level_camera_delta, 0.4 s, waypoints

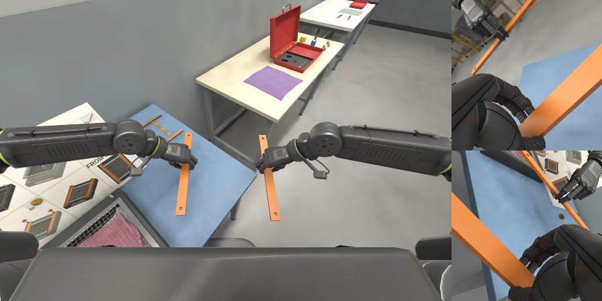R 145 464 241, 0 99 11, -100 0 0, 22, tips 12 22 104, 19 57 105, 5 57 105, -9 36 47, -18 35 43. L -141 462 254, -1 99 12, -100 0 -6, 22, tips 13 -22 104, 20 -56 105, 5 -57 105, -8 -36 47, -18 -35 43. Base. Head 0 55. Camera 582, 0 82 57, 100 0 0

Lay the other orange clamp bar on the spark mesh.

R497500500499501499485t503526490i499486496m500487495r500499500l500500500 L503500487499507499486t502473490i499513496m499513495r500500500l501501500 B500500500 E498500
